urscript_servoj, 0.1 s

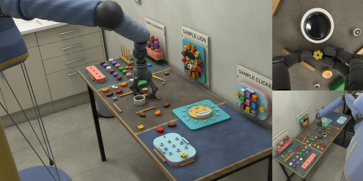R joints 79 74 -110 104 -61 -11 12, 572 -585 806, 0 0 -100, -27 96 0, 28, tips 0 -26 159, 15 25 161, -15 24 160. Torso joints 823. Base. Camera -620 -1880 1735, 59 67 -45, 71 -70 -11
servoj([1.3769, 1.2974, -1.9227, 1.8180, -1.0566, -0.1833, 0.2114])
rq_move(208)
set_thumb([0.000, -0.026, 0.159])
set_index([0.015, 0.025, 0.161])
set_middle([-0.015, 0.024, 0.160])
set_torso([0.823])
set_base([0.000, 0.000, 0.0000])

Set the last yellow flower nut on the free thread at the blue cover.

servoj([1.3770, 1.2994, -1.9225, 1.8210, -1.0568, -0.1846, 0.2123])
rq_move(207)
set_base([0.000, 0.000, 0.0003])
